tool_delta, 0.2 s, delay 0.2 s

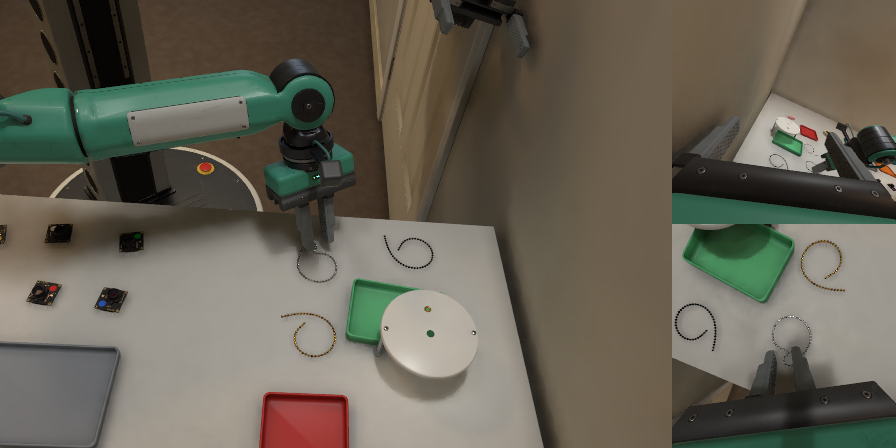R 39 635 500, 18 94 -30, -86 0 -51, 20. L 252 428 711, 4 7 -100, -97 -25 -5, 110. Camera 1467, 8 77 64, 99 -10 0

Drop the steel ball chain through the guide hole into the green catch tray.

R497500510500500500497 L500500500500500500500
